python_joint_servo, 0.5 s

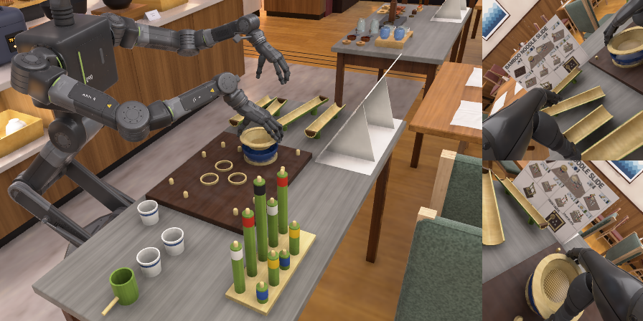R joints 68 2 -61 61 28 -72 46, 642 33 98, 0 2 -100, 99 10 0, 96, tips 16 -24 117, 21 116 118, 4 116 120, -12 113 119, -28 107 101. L joints 60 47 -35 77 64 -74 -7, 610 354 174, 0 0 -100, -93 36 0, 96, tips 15 12 123, 21 -106 124, 4 -106 125, -13 -107 122, -28 -104 102. Torso joints 255. Base. Camera 961 -1163 801, -26 80 -54, 96 27 -6
right.servo_j([1.190, 0.030, -1.062, 1.065, 0.490, -1.254, 0.802])
right.gripper.move(0.096)
right.move_thumb(0.016, -0.024, 0.117)
right.move_index(0.021, 0.116, 0.118)
right.move_middle(0.004, 0.116, 0.120)
right.move_ring(-0.012, 0.113, 0.119)
right.move_little(-0.028, 0.107, 0.101)
left.servo_j([1.044, 0.817, -0.604, 1.351, 1.119, -1.286, -0.122])
left.gripper.move(0.096)
left.move_thumb(0.015, 0.012, 0.123)
left.move_index(0.021, -0.106, 0.124)
left.move_middle(0.004, -0.106, 0.125)
left.move_ring(-0.013, -0.107, 0.122)
left.move_little(-0.028, -0.104, 0.102)
torso.move(0.255)
base.move(0.000, 0.000, 0.000)

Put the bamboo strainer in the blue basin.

right.servo_j([1.182, 0.030, -1.085, 1.049, 0.490, -1.223, 0.814])
right.move_thumb(0.013, -0.022, 0.117)
right.move_index(0.021, 0.110, 0.120)
right.move_middle(0.004, 0.111, 0.121)
right.move_ring(-0.012, 0.112, 0.119)
right.move_little(-0.028, 0.108, 0.100)
